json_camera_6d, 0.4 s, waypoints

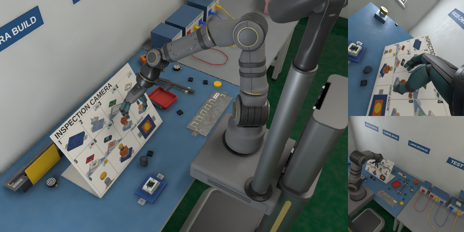R -136 -15 1191, 0 67 75, -85 39 -35, 54, tips 12 6 105, 18 72 105, 3 73 105. Base. Camera 1092, 0 -67 -75
{"arm": {"position": [-0.136, -0.015, 1.191], "rotation": [0.524, 0.636, -0.566, -0.852, 0.390, -0.350], "gripper": 0.054, "thumb": [0.012, 0.006, 0.105], "index": [0.018, 0.072, 0.105], "middle": [0.003, 0.073, 0.105]}, "base": [0.000, 0.000, 0.000]}

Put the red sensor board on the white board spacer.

{"arm": {"position": [-0.155, -0.197, 1.235], "rotation": [0.180, 0.735, -0.654, -0.984, 0.134, -0.120], "gripper": 0.054, "thumb": [0.012, 0.006, 0.105], "index": [0.018, 0.073, 0.105], "middle": [0.003, 0.073, 0.105]}, "base": [0.000, 0.000, 0.000]}
